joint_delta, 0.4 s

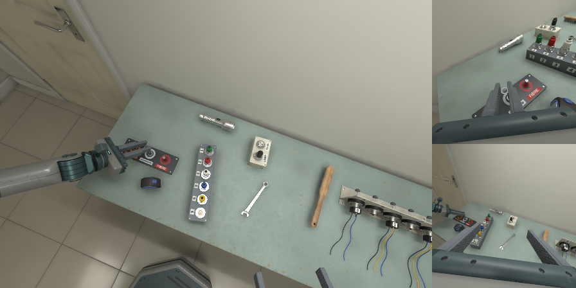R joints 63 39 -34 144 -121 90 51, 548 -99 1169, 68 54 -50, 57 -81 -10, 128. L joints 73 80 -100 109 -139 18 43, 642 464 871, 75 -24 -61, -31 -95 -1, 19. Torso joints 696. Base. Camera 537 110 1656, 32 15 -93, 55 -83 5

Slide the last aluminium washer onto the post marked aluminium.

L491499493501504476483498 B500500500
